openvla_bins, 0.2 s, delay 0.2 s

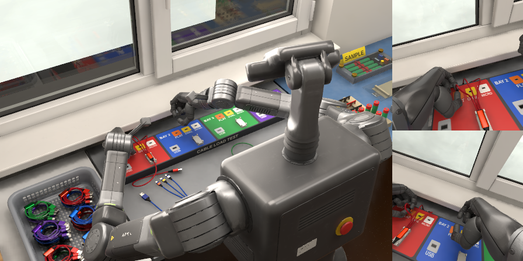R -63 -33 1638, -42 74 53, -51 -67 54, 5, tips 17 32 107, 18 62 108, 7 43 74, -10 40 66, -21 39 59. L -209 56 1620, 29 45 85, 61 60 -52, 0, tips 16 -38 106, 19 -54 109, 7 -45 63, -10 -43 56, -22 -42 51. Base. Camera 1160, 0 -75 -67

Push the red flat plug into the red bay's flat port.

128 128 128 128 128 128 12 128 128 128 128 128 128 128 128 128 128 128 128 128 128 128 129 129 129 127 127 129 0 128 128 128 128 128 128 128 128 128 128 128 128 128 128 128 128 128 128
